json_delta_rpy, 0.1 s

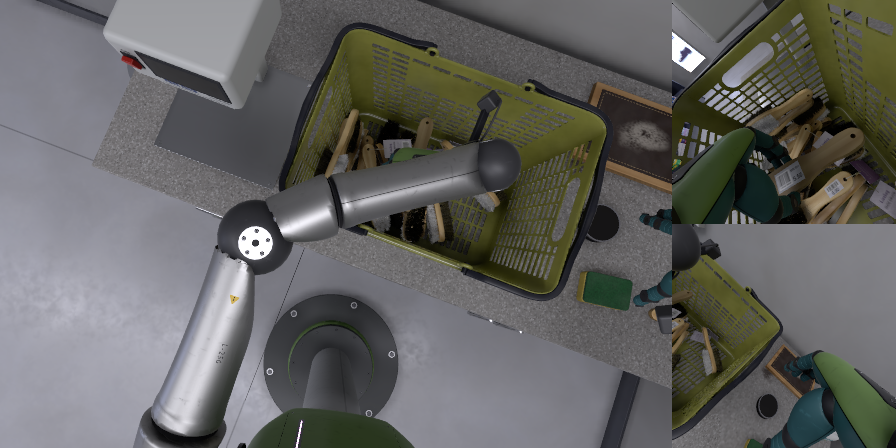R 440 -387 326, -1 0 -100, 100 -6 -1, 96, tips 15 -12 123, 21 106 124, 4 106 125, -13 107 122, -28 104 102. L 555 -69 153, -2 -14 -99, -11 -98 14, 33, tips 15 -23 124, 23 -70 125, 7 -71 125, -10 -40 58, -21 -40 52. Camera 359 52 945, 11 0 -99, 14 -99 1

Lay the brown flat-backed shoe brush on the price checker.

{"left": {"grip": 0.19}}
